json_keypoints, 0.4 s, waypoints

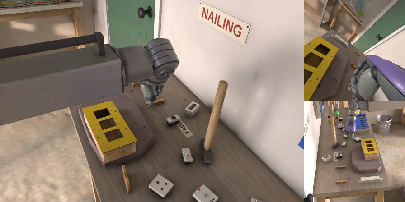R 828 132 147, 8 -5 -100, 23 97 -3, 0, tips 18 39 104, 19 57 104, 6 37 92, -8 31 76, -18 31 68. Base. Camera 569 -379 601, 37 70 -62, 90 -44 3
{"arm": {"points": [818.2, 137.2, 267.0, 825.4, 121.9, 147.7, 830.1, 141.4, 147.2], "thumb": [17.9, 38.5, 103.8], "index": [19.1, 57.4, 103.6], "middle": [5.7, 36.6, 91.5], "ring": [-8.4, 30.9, 76.3], "little": [-17.8, 30.7, 68.3]}, "base": [0.0, 0.0, 0.000]}

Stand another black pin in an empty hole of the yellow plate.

{"arm": {"points": [818.4, 147.0, 196.5, 818.6, 129.4, 77.4, 819.2, 149.4, 76.1], "thumb": [17.9, 35.5, 103.8], "index": [18.7, 60.0, 103.9], "middle": [6.0, 36.5, 86.5], "ring": [-8.3, 31.6, 77.5], "little": [-17.9, 31.8, 70.3]}, "base": [-0.2, 0.0, 0.000]}
